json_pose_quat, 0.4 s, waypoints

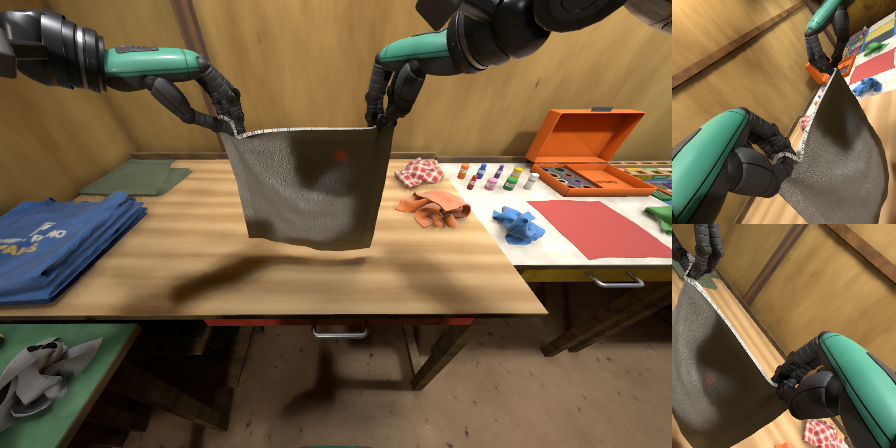R 516 -66 1149, 30 18 -94, 80 49 35, 0, tips 14 50 120, 23 54 126, 4 57 126, -12 49 122, -28 51 109. L 516 163 1143, 28 -38 -88, -51 72 -47, 0, tips 16 -48 120, 22 -59 125, 4 -58 124, -12 -54 121, -27 -56 109. Base. Head 0 32. Camera 165 0 1261, 75 0 -66, 0 -100 0
{"right": {"position": [0.516, -0.066, 1.149], "rotation": [0.088, 0.482, 0.858, 0.153], "gripper": 0.000, "thumb": [0.014, 0.050, 0.120], "index": [0.023, 0.054, 0.126], "middle": [0.004, 0.057, 0.126], "ring": [-0.012, 0.049, 0.122], "little": [-0.028, 0.051, 0.109]}, "left": {"position": [0.516, 0.163, 1.143], "rotation": [0.078, -0.297, 0.923, -0.232], "gripper": 0.000, "thumb": [0.016, -0.048, 0.120], "index": [0.022, -0.059, 0.125], "middle": [0.004, -0.058, 0.124], "ring": [-0.012, -0.054, 0.121], "little": [-0.027, -0.056, 0.109]}, "base": [0.000, 0.000, 0.000], "head": [0.001, 0.551]}

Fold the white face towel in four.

{"right": {"position": [0.497, -0.066, 1.136], "rotation": [0.087, 0.482, 0.859, 0.152], "thumb": [0.019, 0.071, 0.108], "index": [0.019, 0.036, 0.117], "middle": [0.005, 0.046, 0.120], "little": [-0.028, 0.052, 0.109]}, "left": {"position": [0.497, 0.163, 1.132], "rotation": [0.077, -0.296, 0.923, -0.232], "thumb": [0.020, -0.069, 0.108], "index": [0.020, -0.041, 0.117], "middle": [0.004, -0.051, 0.121]}, "head": [0.000, 0.553]}
